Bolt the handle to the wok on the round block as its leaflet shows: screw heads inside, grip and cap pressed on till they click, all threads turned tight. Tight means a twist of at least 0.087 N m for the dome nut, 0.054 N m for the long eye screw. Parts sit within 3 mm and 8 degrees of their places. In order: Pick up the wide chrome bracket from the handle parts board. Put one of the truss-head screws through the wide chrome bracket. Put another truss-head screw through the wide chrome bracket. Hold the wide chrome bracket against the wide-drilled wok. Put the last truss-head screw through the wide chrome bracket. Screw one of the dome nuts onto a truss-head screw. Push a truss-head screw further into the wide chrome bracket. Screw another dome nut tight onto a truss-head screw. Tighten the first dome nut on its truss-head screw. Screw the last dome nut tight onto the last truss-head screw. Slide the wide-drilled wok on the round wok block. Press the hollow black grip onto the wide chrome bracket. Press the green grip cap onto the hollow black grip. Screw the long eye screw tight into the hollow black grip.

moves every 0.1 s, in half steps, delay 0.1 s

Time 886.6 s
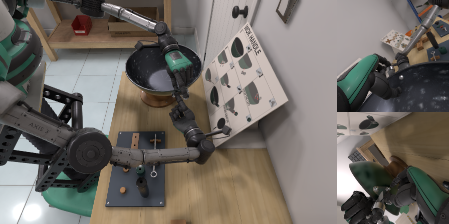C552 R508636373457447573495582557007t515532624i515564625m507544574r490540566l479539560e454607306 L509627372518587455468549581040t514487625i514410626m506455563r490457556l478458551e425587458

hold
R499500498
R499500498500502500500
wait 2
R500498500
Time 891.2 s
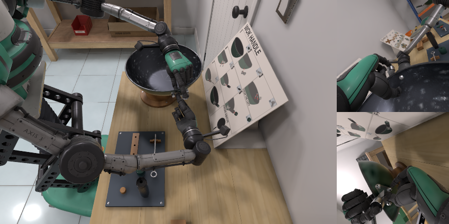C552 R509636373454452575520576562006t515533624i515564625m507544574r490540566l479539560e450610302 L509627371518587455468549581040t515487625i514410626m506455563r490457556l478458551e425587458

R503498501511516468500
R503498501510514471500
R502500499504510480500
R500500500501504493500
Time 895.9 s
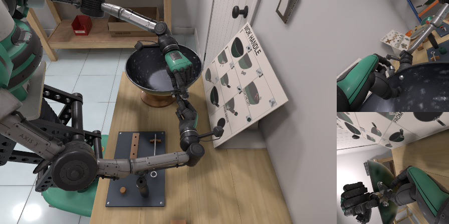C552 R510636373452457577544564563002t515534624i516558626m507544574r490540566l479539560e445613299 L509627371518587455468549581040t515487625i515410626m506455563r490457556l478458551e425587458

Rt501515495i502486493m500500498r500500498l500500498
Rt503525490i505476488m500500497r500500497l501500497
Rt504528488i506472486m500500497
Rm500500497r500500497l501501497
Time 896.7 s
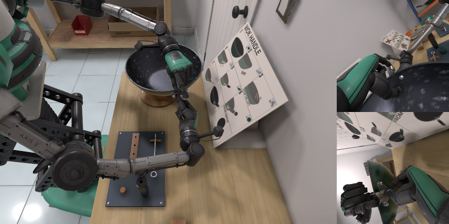C552 R510636374452457577544564563000t515537624i516555625m507544568r490540560l479540555e445613299 L509627371518587455468549581040t515487625i515410626m506455563r490457556l478458551e425587458

Rm500500497r500501497l500501498
hold
hold
Rm500501498r499501498l500501498
hold
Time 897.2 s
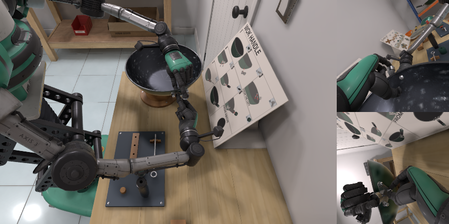C552 R510636374452457577544564563000t515537624i516555625m507545564r490542556l478541551e445613299 L509627371518587455468549581040t515487625i515410626m506455563r490457556l478458551e425587458

hold
Rt504527487m500500499r500502499
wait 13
R500500500496494511500
R500500500494488520500
R502500499495490518500
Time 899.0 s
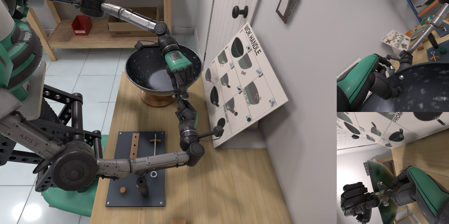C552 R510636373452456576539567563000t515537623i516556625m507545563r490543556l478541551e446612300 L509627371518587455468549581040t515487625i515410626m506455563r490457556l478458551e425587458

hold
hold
hold
R500500500496492511500
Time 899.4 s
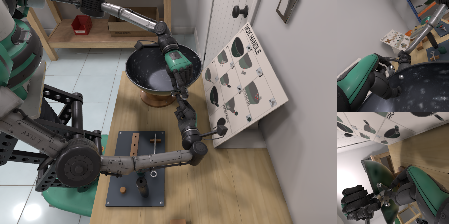C552 R510636373452455575533570563000t514537623i516555625m507545563r490543556l478541551e447612301 L509627371518587455468549581040t515487625i515410626m506455563r490457556l478458551e425587458

R500500500493488519500
R500500500494490516500
hold
hold
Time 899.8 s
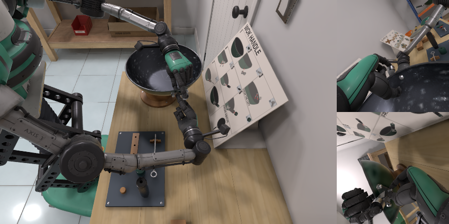C552 R510636373452453574523575562000t512537623i516555625m507545563r490543556l478541551e450610302 L509627371518587455468549581040t515487625i515410626m506455563r490457556l478458551e425587458

hold
Rt508527488
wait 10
Rt509527488
hold
hold
Ri505474487
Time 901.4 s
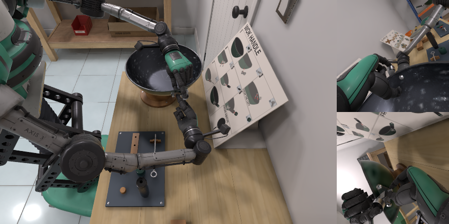C552 R510636373452453574523575562000t514537623i517555625m507545563r490543556l478541551e450610303 L509627371518587455468549581040t515487625i515410626m506455563r490457556l478458551e425587458

hold
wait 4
R502500499499496507500
R503500501495492513500
R503500501496492511500
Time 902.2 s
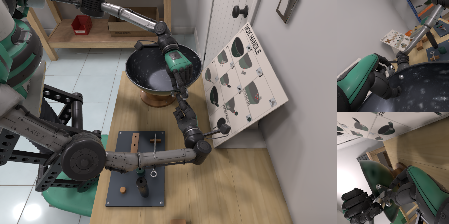C552 R510636373453452574518577562000t513537623i517555625m507545563r490543556l478541551e451609304 L509627371518587455468549581040t515487625i515410626m506455563r490457556l478458551e425587458

Rt510528487
hold
hold
R500500500497498508500
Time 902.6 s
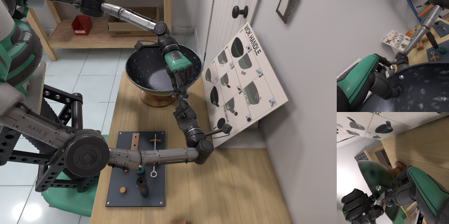C552 R510636373452451573515577562000t513537624i517555625m507545563r490543556l478541551e452608305 L509627371518587455468549581040t515487625i515410626m506455563r490457556l478458551e425587458

R500500500496496515500
R500500500497496512500
hold
hold
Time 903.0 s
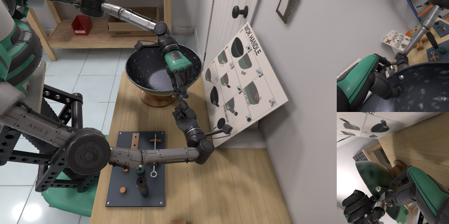C552 R510636373454449573509579560000t513537623i517555625m507545563r490543556l478541551e453608306 L509627371518587455468549581040t515487625i515410626m506455563r490457556l478458551e425587458

hold
R502500499498496505500t511529486
R502500499496492511500
hold
hold
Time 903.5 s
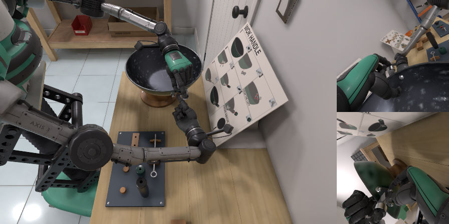C552 R510636373454449572503581559000t513537623i517555625m507545563r490543556l478541551e454606308 L509627371518587455468549581040t515487625i515410626m506455563r490457556l478458551e425587458

Rt512529486
hold
hold
R500500500498498505500
R500500500496496511500t513529486i504475488
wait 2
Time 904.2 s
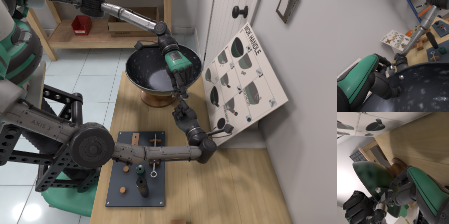C552 R510636373455448573499582558000t513537623i517555625m507545563r490543556l478541551e455605309 L509627371518587455468549581040t515487625i515410626m506455563r490457556l478458551e425587458

R500500500499498503500
hold
hold
R500498500500500500500t514529486
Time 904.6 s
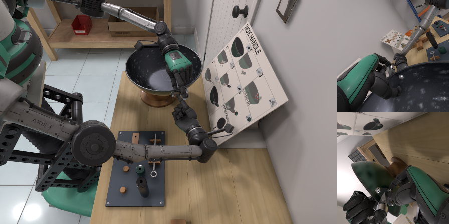C552 R510636373455448573498582557000t513537623i517555625m507545563r490543556l478541551e456605310 L509627371518587455468549581040t515487625i515410626m506455563r490457556l478458551e425587458

hold
R500500500500498504500
R500500500498498510500
R501500502498498510500
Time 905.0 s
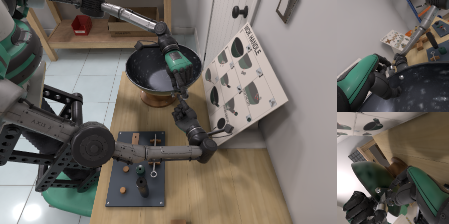C552 R509636373456447573496582557000t514537624i517555625m507545563r490543556l478541551e456605310 L509627371518587455468549581040t515487625i515410626m506455563r490457556l478458551e425587458

hold
hold
hold
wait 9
Rt514530485i505476488
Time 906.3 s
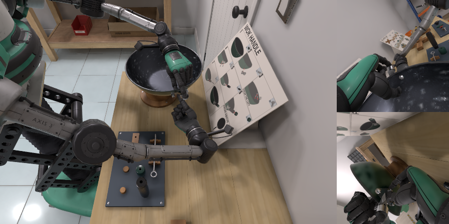C552 R509636373457446573493582557000t514536624i517555625m507545563r490543556l478541551e456605311 L509627371518587455468549581040t515487625i515410626m506455563r490457556l478458551e425587458

hold
hold
R500498500500498500500t505526487i505476488
Rt491506498i505477488
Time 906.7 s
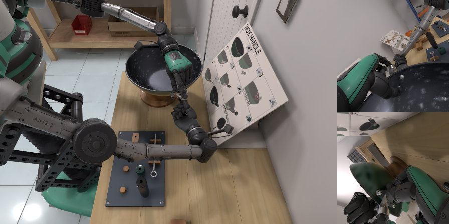C552 R510637374457447573493582556000t529558614i517550623m507545563r490543556l478541551e456605311 L509627371518587455468549581039t516486625i515409626m506455563r490457556l478458551e425587458

Rt490503500
hold
Rt491505498i505477488
hold
Ri505476487
Rt490499501i503483492m500501498r500501498l500501499
Rt489490505i501492496m500501497l500501498
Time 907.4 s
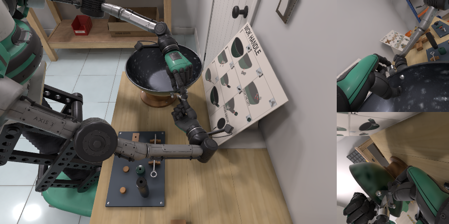C552 R510637374457447573493583556000t528557616i517550624m507545563r490543556l478541551e456604311 L509627371518587455468549581039t516486625i515409626m506455563r490457556l478458551e425587458

Rt489483507i499500500
Ri499500500m500499502r500499501l500500501
Rm500498505r500498504l501499503
Rt490487504i499498500m500498506r500498505l501498504
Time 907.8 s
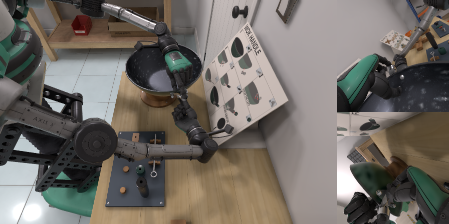C552 R510636373457447573493582556000t525549620i516554625m507545562r490543555l478542550e456604311 L509627371518587455468549581039t516486625i515409626m506455563r490457556l478458551e425587458

Rt494493503i499502501m499499512r500497511l501497509
R500500500
Rt495495503i499501500
Rt495497502
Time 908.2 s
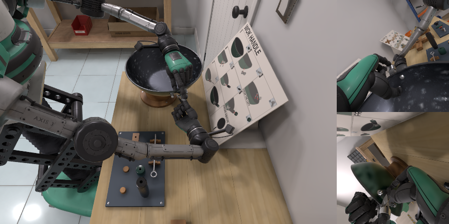C552 R510636373457446573493582557000t521544623i516556627m506544574r490540566l479539559e457604312 L509627371518587455468549581039t516486625i516409626m506455563r490457556l478458551e425587458

Rt495498501i500499499
Rt495499501
Rt494497501i500500499
Rt494492502i500502500
Rt494488501i499504499
Rt494488501
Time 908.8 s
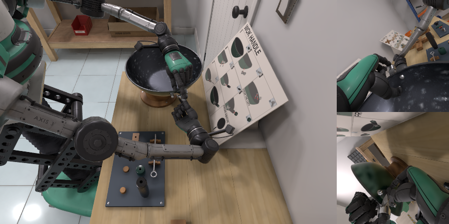C552 R510636373457446573493582557000t520543623i516558626m506544575r490540566l479539559e457604312 L509627371518587455468549581039t516486625i516409626m506455563r490457556l478458551e425587458

Rt493487501
Rt494489501
Rt495491501i500501501
Rt495491502
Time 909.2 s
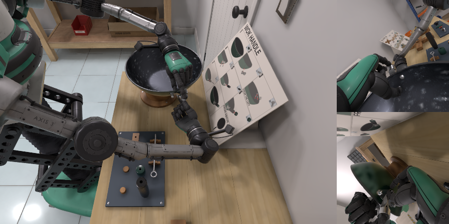C552 R510636373457446573493582556002t516535623i516560625m506544575r490540566l479539559e457604312 L509627371518587455468549581039t516486625i516409626m506455563r490457556l478458551e425587458

hold
Rt499496501
hold
Rt500497501
hold
Rt501497501
Rt501498501
hold
Rt502498500
Rt502498500
hold
Rt502499501
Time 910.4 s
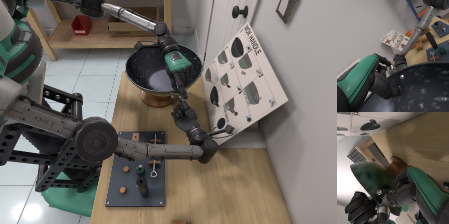C552 R510636373457446572493582557006t514532625i516561626m506544575r490540566l479539559e457604312 L509627371518587455468549581039t516486625i516409626m506455563r490457556l478458551e425587458

hold
Rt503499501
Rt503500500
hold
hold
Rt503500500
hold
hold
Rt504500500
Rt504501500
hold
hold
hold
hold
hold
Rt504501500
hold
hold
Rt504502500
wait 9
Rt503502499
hold
Rt503501499i500501499
R500502500t503500500i500501500
R497504495499502498500
R497504495504506489500
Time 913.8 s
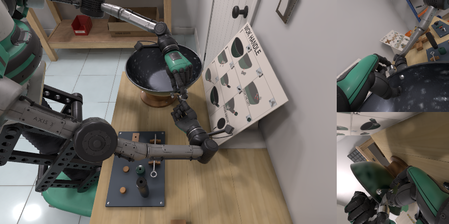C552 R510636373457446572493582557005t516533624i516561625m506544575r490540566l479539559e457604312 L509627371518587455468549581039t516486625i515409626m506455563r490457556l478458551e425587458

R499504494507512477500t500499501
R498500496509516469500t498499500
R498498496510518466500t497499500
R499498498511518468500
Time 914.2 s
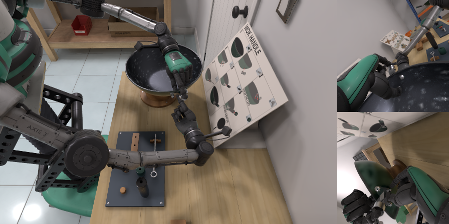C552 R509636372454451574516577561005t516533624i516562626m506544575r490540566l479539559e450610303 L509627371518587455468549581039t516486625i515409626m506455563r490457556l478458551e425587458

R499500498510518471500
R501500497506512480500
hold
hold
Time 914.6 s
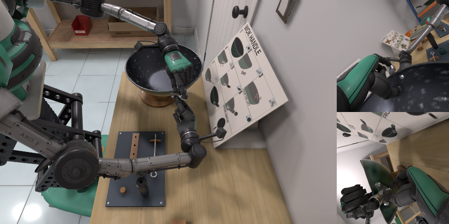C552 R509636372452455575532571563006t515532624i516562626m506544575r490540566l479539559e446612300 L509627371518587455468549581039t516486625i515409626m506455563r490457556l478458551e425587458

hold
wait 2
R502502504
hold
hold
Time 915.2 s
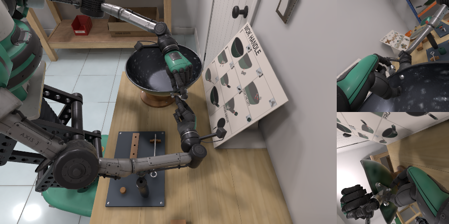C552 R509637372453454575532571563006t515532624i516562626m506544575r490540566l479539559e446612300 L509627371518587455468549581039t516486625i515409626m506455563r490457556l478458551e425587458

hold
L500500500500500500500
hold
hold
hold
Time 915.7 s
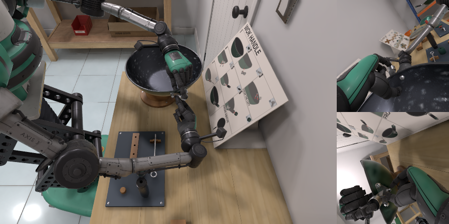C552 R509637372453454575532571563006t515532624i516562626m506544575r490540566l479539559e446612300 L509627371517588456468548582038t515486625i515410626m506455563r490457556l478458551e425587458

hold
L500500500500500500500
hold
hold
hold
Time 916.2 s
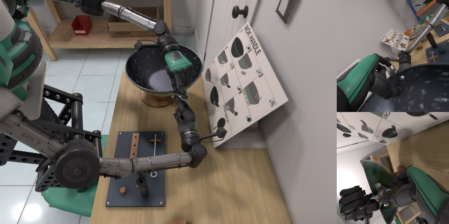C552 R509637372453454575532571563006t515532624i516562626m506544575r490540566l479539559e446612300 L509627371517588457468547582038t515486624i515411626m506455563r490457556l478458551e426586458

Lt501489498i501512500
Lt500495499i500505500
Lt500501500i500499500
hold
Lt500502501i500499501
Lt500503500i500499500
Lt500505500i500497500
Lt500512500i500495500m500501505r500500503l500502504
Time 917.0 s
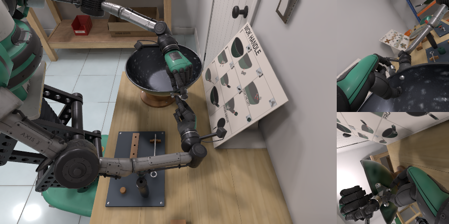C552 R509637372453454575532571563006t515532624i516562626m506544575r490540566l479539559e446612300 L509627371517588456468547582043t515489625i515407626m506455563r490457556l478458551e426586458

Lt500514499i500494499m500501506r500501504l500501503
Lt500509500i500497500m500500506r500502507l501502506
Lt500502500i500501500m500500506r500501504l500500503
Li500503500m500500505r500499504l500500503
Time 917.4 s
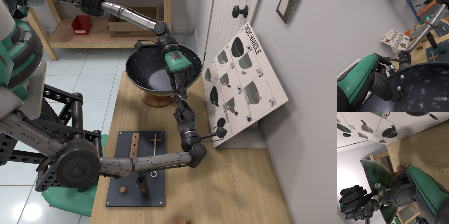C552 R509637372453454575532571563006t515532624i516562626m506544575r490540566l479539559e446612300 L509627371517588456468548582058t515501625i515401626m506456570r490459562l478460556e425587458

Li500505500m500501504r500500502l500500502
Lr500500502
Li500502500
Lr500500501l501500501
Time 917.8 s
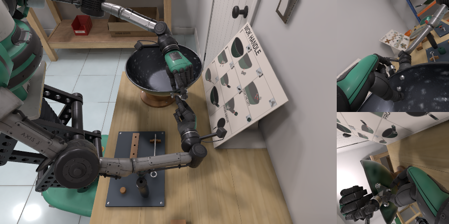C552 R509637372453454575532571563006t515532624i516562626m506544575r490540566l479539559e446612300 L509627371517588456468548582054t515500625i515406626m506457574r490459565l479460559e425587458

Lr500501501
hold
Lr500501501l500501501
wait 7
Lt500498500i500502500
Lt500496500i500503500
hold
Lt500497500i500498500
Lt500497500
Lt500497500
Lt500497500i500499500
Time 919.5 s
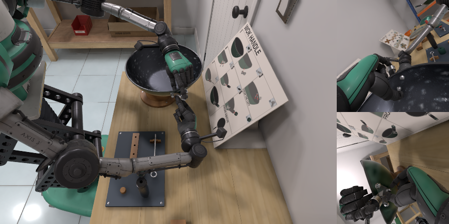C552 R509637372453454575532571563006t515532624i516562626m506544575r490540566l479539559e446612300 L509627371517588456468548582049t515496625i515406626m506457574r490460566l478461560e425587458

Lt500497500i500499500
Lt500497500
Lt500497500i500499500
Lt500497500
Lt500497500i500499500
hold
Lt500497500i500499500
hold
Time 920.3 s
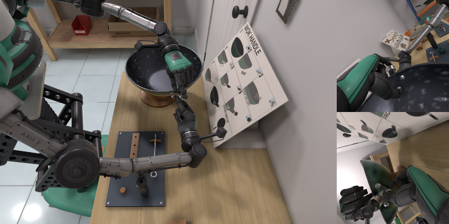C552 R509637372453454575532571563006t515532624i516562626m506544575r490540566l479539559e446612300 L509627371517588456468548582045t515489625i515402626m506457574r490460566l478461560e425587458

hold
Li500499500
Lt500498500
hold
Lt500499500i500503501
Lt500492499i500511502m500500498r500499498l501499498
Lt501483498i501519502m500500497r500500497
Lt501480497i501521501m500500497r500500497l501499497
Lm500500497r500500497l501500497
Lt501481497i501519499m500500497r500500497
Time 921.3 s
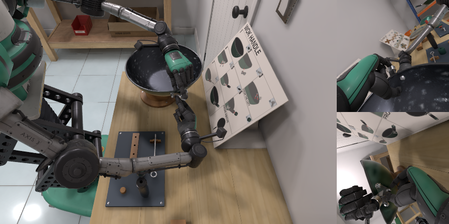C552 R509637372453454575532571563006t515532624i516562626m506544575r490540566l479539559e446612300 L509626371517588456468547582036t515484624i515410627m506457571r490460563l479460558e426586458

Lm500500497r500500497l500500498
Lm500500497r500500497l500500498
Lm500500497l500500498
Lm500500497r500499497l500499498
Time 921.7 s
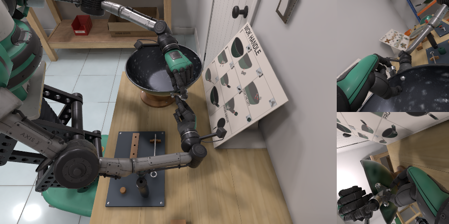C552 R509637372453454575532571563006t515532624i516562626m506544575r490540566l479539559e446612300 L509626371517589457468546582034t515483624i515412626m506457568r490460560l479460555e426586458

Lm500500497l500499498
Lm500499498r500499498l500499498
Lm500499498r500499499
Lm500499499r500499499l500499499
Lr500499499
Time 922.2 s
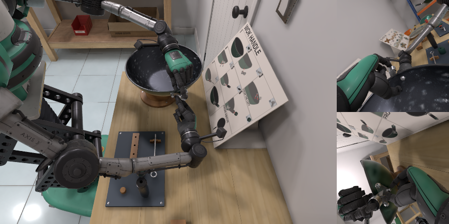C552 R509637372453454575532571563006t515532624i516562626m506544575r490540566l479539559e446612300 L509626371517589457468546583034t515483624i515412626m506455563r490458556l478458551e426585458

Lr499499499
Lr499499499
hold
Lr500499500
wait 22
L500500500500500500500
hold
hold
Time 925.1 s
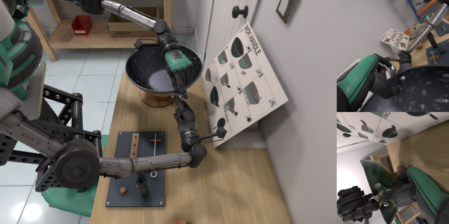C552 R509637372453454575532571563006t515532624i516562626m506544575r490540566l479539559e446612300 L509625371517589458467545583031t515480624i515413626m506455563r490457556l478458551e426585458

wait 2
Lt501491499i500512500m500500501r500501501l501501501
Lt500506501i500502500m500501506r500501502l501502503
Lt500518501i500494499m500502508r500502505l501503506
Lt500521500i500492499m500500506r500502508l501502507
Lt500520499i500493499m500500506l500501505
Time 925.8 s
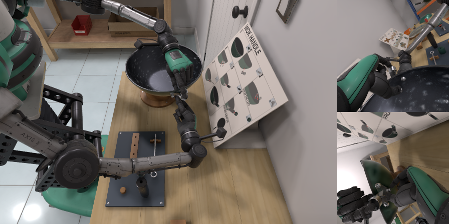C552 R509637372453454575532571563006t515532624i516562626m506544575r490540566l479539559e446612300 L509626371517589458467545583041t515490625i515410626m506457569r490459560l479461555e426585458

Lt500508499r500500504
Lt500502500i500499500r500500502l500500501
Lt500498500i500501500
hold
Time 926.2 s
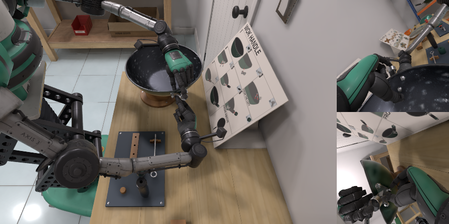C552 R509637372453454575532571563006t515532624i516562626m506544575r490540566l479539559e446612300 L509626371517589457467546583054t515501624i515406625m506457574r490460566l478461559e426585458

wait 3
L500508500496500497500
L502516499492500497500
L502514499
L500506500497500499500
